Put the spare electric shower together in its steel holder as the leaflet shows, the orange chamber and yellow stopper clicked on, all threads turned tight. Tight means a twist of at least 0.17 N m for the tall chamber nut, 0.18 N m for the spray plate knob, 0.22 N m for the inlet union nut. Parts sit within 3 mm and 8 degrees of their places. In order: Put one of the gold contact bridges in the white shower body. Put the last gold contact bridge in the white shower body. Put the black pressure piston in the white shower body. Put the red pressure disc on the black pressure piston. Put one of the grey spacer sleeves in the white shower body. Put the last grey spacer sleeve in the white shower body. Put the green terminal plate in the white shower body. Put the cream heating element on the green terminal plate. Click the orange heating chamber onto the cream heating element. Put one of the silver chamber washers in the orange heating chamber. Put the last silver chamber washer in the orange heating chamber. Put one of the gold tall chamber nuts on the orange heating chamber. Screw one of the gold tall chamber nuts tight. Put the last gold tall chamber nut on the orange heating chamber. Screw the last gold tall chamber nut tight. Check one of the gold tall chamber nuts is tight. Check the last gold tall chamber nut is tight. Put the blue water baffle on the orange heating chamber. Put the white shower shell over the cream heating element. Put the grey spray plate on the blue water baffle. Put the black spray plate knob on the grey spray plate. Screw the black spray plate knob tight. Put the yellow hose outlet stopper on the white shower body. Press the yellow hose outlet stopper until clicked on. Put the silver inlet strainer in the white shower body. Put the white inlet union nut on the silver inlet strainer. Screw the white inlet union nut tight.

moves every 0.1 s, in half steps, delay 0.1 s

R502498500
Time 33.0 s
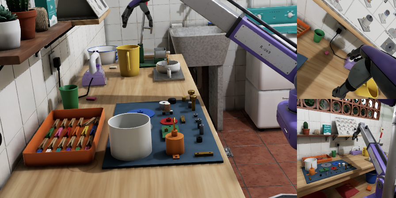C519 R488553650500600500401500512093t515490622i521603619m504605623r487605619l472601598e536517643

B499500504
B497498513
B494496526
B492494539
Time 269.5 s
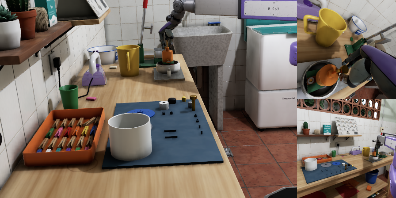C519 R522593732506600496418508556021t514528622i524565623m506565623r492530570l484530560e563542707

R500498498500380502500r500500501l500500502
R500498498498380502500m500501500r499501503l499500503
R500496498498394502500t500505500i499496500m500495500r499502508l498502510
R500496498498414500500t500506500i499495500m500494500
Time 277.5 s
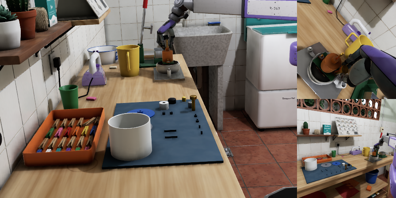C519 R522594732507600500400507495017t514531622i524563623m506563623r492531576l482532568e563542719

R502498498502618500500t503519493i498489497m500490496r500499496l502499496
R502498498502618500500r500499496l501499496
R502498498502614500500t503514495i498492498m500493497l501500498
R502498498502596500500t501505499i499497500m500497499r500500501l500500501
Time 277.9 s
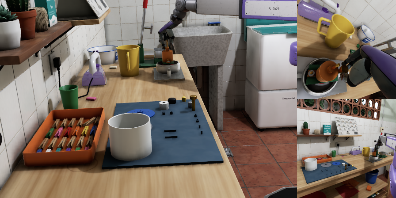C519 R522594732505600494426508567016t514532622i525563623m506562623r492530572l484530563e562542703

R500498498504570498500t500499500i501500500m499500500r500501502l500500503
R500498498502518498500i500501500m500501500r500501502
R500498498502470500500t500499500
R500498498500424500500m500501500l500501501
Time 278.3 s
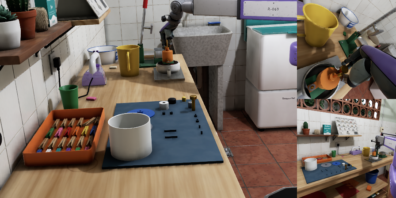C519 R522594732504600494440507580020t513529622i525565623m506564623r492531575l483530565e559542699

R500498498500398500500t500498500i500502500m500503500
R498498498500386500500i500502500
R500498498500382502500i500502500
R500498498498382502500t501500500r500500501l500500502
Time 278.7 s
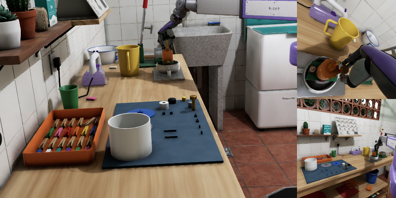C519 R522594732508600499402508520024t513528622i525567623m506567623r492531575l483531566e564542713

R500498498498384502500t502504500i499495499m501498500r499500503l499501505
R500496498498402502500t501507500i499492499m500495500
R500496498498430500500m500495500
R500498498498482500500t500501499i500501500m500495500
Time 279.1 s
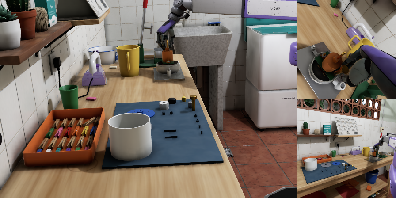C519 R522593732506600504410507456018t515530623i524563623m506564623r491531578l482532570e559542727

R500498500498530500500t501509497i499498500m500497499r500500499l501500500
R502498500500576500500t501516494i498494499m500495497r501499496l501500497
R502498500500602500500t502520493i498491498m500493496l502499496
R502498498500616500500t502520492i498490497m500492496r500499496l502499496
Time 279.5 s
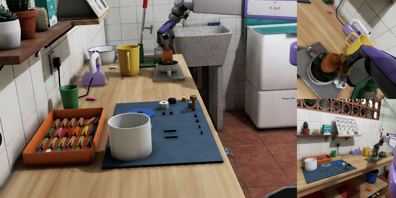C519 R522594732507600500400507495017t514531622i524563623m506563623r492530576l483531567e563542719

R502498500502618500500t503519493r500499496l502499496
R502498498502618500500r500499496l501499496
R502498500502614500500t502514495i499492498m499493497l501500498
R502496500502596500500t500505499i500497500m500498500r500500501l500500501
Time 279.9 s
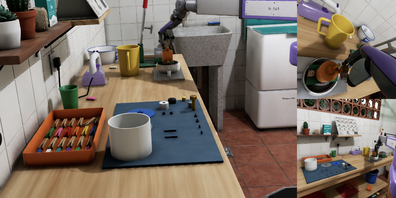C519 R522594732505600494426508567017t514532622i524563623m506563622r492529572l484530562e562542703

R502496500504568498500t499500500i499500500m500501500r500501503l500500503
R500498498502518498500t500499500i499501500r500501502
R500498498502470498500m500501500
R500498498500424500500t500500499i500501500m500501500
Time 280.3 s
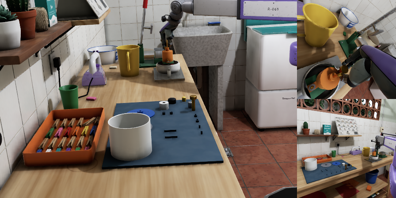C519 R522594732504600494440507580020t514529622i523565623m507565623r492530575l484530565e559542699

R500498498500398500500t500499500i500502500m500502500l500501500
R500498498500384502500t500499500i500501500
R500498498500382502500i500500499
R500498498498382502500r500500501l500501502
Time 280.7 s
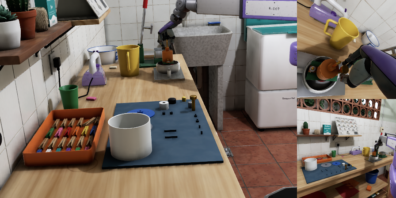C519 R522594732507600499402507521023t514529622i523566623m507566623r492530575l483531565e564542713

R500496498498384500500
R500496498498402502500t501500500r499501502l499500503
R500496498498426502500l499500503
R500498498498458500500i500500501r500501501
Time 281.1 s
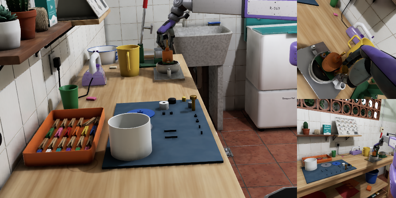C519 R522594732506600504410507456023t515529622i523566622m507567623r491531577l482531568e559542727

Rl500501502
Rl500501502
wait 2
Rt500504500i500494499m500497500r499500500
Rt500506500i500492499m500495500
